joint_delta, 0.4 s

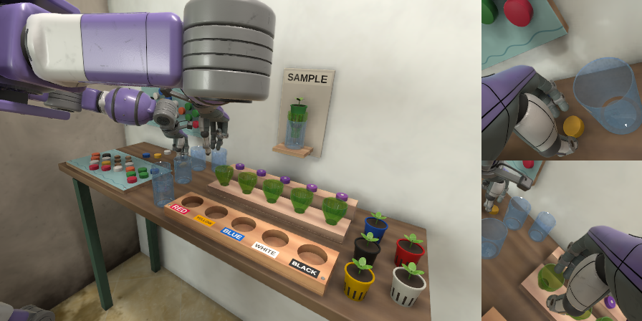R joints 98 95 -79 135 -122 57 -130, 409 -327 968, 0 -1 -100, 100 0 0, 32, tips 15 23 124, 23 71 126, 6 70 125, -10 40 66. L joints 95 -7 -90 57 34 -78 87, 597 -107 836, -1 0 -100, -97 -26 1, 38, tips 16 -21 125, 24 -73 125, 6 -73 126, -10 -40 66. Torso joints 429. Base. Camera -195 -610 1189, 89 29 -36, 32 -95 4

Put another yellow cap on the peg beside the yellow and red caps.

R499500499499500499500501t500500500i500500500r500500500 L498491500479496514496501t501501500m500500500r500500500 B500500500
